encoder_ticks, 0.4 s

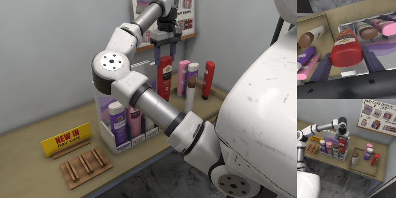R joints -17 111 71 90 68 107 111, 657 -264 355, 0 -1 -100, 20 98 -1, 62. Torso joints 688. Base. Camera 181 352 701, 56 -61 -57, -74 -68 0
1853,3307,2853,3077,2820,3269,3312,62,688,0,0,2048

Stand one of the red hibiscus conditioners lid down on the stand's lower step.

1849,3293,2869,3091,2837,3256,3313,56,688,0,0,2048
